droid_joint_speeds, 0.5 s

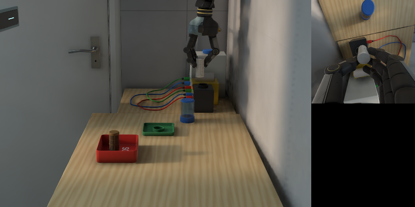R joints -3 69 32 56 -33 66 -139, 894 256 197, -5 -2 -100, -99 15 5, 10, tips 0 -18 175, 30 20 178, 0 15 177, -30 10 175. Torso joints 712. Base. Camera 953 -1756 585, -11 96 -27, 99 12 0

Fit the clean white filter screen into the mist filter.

[-0.08, 0.12, -0.01, -0.18, -0.02, 0.04, -0.06, 1.00, 0.000, -0.013, 0.008, 0.000, 0.006, 0.002, 0.000, 0.007, 0.004, 0.000, 0.007, 0.002, 0.000, 0.000, 0.000, 0.000]
